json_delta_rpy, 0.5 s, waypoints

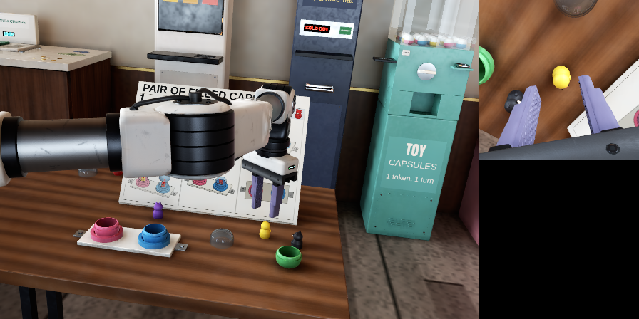R 813 -256 74, -1 1 -100, 36 93 0, 40. Base. Camera -12 -558 497, 86 38 -35, 43 -90 6

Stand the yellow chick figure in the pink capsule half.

{"arm": {"position": {"x": 8.1, "y": -8.7, "z": -6.5}, "rotation": {"roll": -0.7, "pitch": -0.1, "yaw": 1.2}}, "base": {"forward": 0.1, "left": -0.3, "turn_left": 0.0}}
